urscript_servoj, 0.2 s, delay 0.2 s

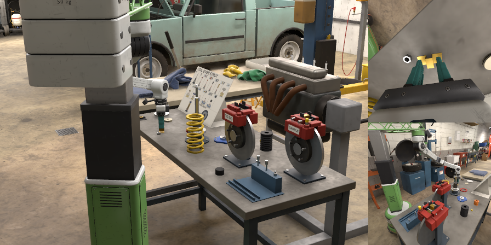R joints -38 58 94 61 -63 -72 53, 854 -15 795, -1 0 -100, 99 14 -1, 35. Torso joints 536. Base. Camera -1650 -439 1665, 94 11 -32, 11 -99 -2
servoj([-0.6559, 1.0063, 1.6344, 1.0606, -1.0926, -1.2629, 0.9282])
rq_move(161)
set_torso([0.536])
set_base([0.000, 0.000, 0.0000])

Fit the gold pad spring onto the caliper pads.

servoj([-0.6412, 0.9884, 1.6288, 1.0199, -1.0845, -1.2386, 0.9482])
